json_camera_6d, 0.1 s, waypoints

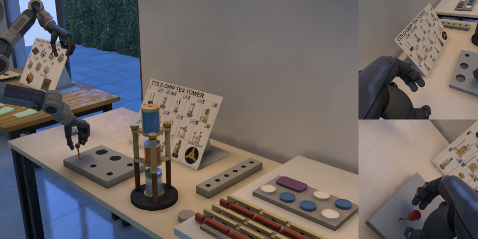R -400 96 1705, 2 94 35, 49 -31 82, 37, tips 15 20 124, 24 72 125, 7 73 125, -10 40 66, -21 39 60. L -507 -285 1882, 3 100 -8, -100 3 -2, 32, tips 15 -24 124, 24 -70 125, 6 -70 125, -10 -40 66, -21 -39 60. Base. Camera 772, -2 -94 -35
{"right": {"position": [-0.400, 0.096, 1.705], "rotation": [-0.873, -0.150, 0.465, 0.488, -0.312, 0.815], "gripper": 0.037, "thumb": [0.015, 0.020, 0.124], "index": [0.024, 0.072, 0.125], "middle": [0.007, 0.073, 0.125], "ring": [-0.010, 0.040, 0.066], "little": [-0.021, 0.039, 0.060]}, "left": {"position": [-0.507, -0.285, 1.882], "rotation": [0.015, -0.085, -0.996, -0.999, 0.029, -0.018], "gripper": 0.032, "thumb": [0.015, -0.024, 0.124], "index": [0.024, -0.070, 0.125], "middle": [0.006, -0.070, 0.125], "ring": [-0.010, -0.040, 0.066], "little": [-0.021, -0.039, 0.060]}, "base": [0.000, 0.000, 0.000]}

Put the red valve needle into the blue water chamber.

{"right": {"position": [-0.400, 0.095, 1.705], "rotation": [-0.871, -0.151, 0.467, 0.490, -0.312, 0.814], "gripper": 0.034, "thumb": [0.015, 0.023, 0.124], "index": [0.023, 0.070, 0.125], "middle": [0.007, 0.071, 0.125], "ring": [-0.010, 0.040, 0.066], "little": [-0.021, 0.039, 0.059]}, "left": {"position": [-0.507, -0.285, 1.882], "rotation": [0.013, -0.080, -0.997, -0.999, 0.028, -0.015], "gripper": 0.033, "thumb": [0.015, -0.023, 0.124], "index": [0.024, -0.071, 0.125], "middle": [0.006, -0.070, 0.125], "ring": [-0.010, -0.040, 0.065], "little": [-0.021, -0.039, 0.060]}, "base": [0.000, 0.000, 0.000]}
